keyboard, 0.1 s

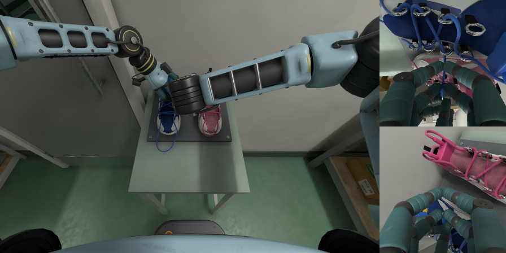R 13 373 406, 8 63 77, 37 70 -61, 0, tips 19 -6 130, 19 7 130, -19 8 131, -19 -8 131. L -46 401 408, 52 85 5, 3 -8 100, 0, tips 19 7 130, 19 -6 130, -19 -9 131, -19 9 132. Base. Head 0 55. Camera 1371, 0 83 56, 100 0 0

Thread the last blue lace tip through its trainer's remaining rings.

L> thumb 0 1 1 index 0 -1 0 middle 0 -2 1 ring 0 1 1
